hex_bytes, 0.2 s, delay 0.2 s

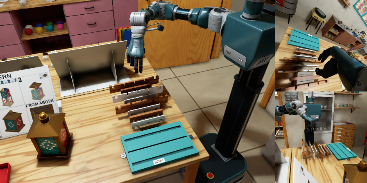R -7 608 895, -1 100 -1, -15 -2 -99, 28, tips 15 23 124, 24 66 125, 6 67 126, -10 41 66, -21 39 60. Base. Camera 849, -2 64 76, 100 3 0

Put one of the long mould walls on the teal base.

7956F18FA80880C641D588008217F47F97D87FA8007EF7F38007FF7F37FF8067F4800800800
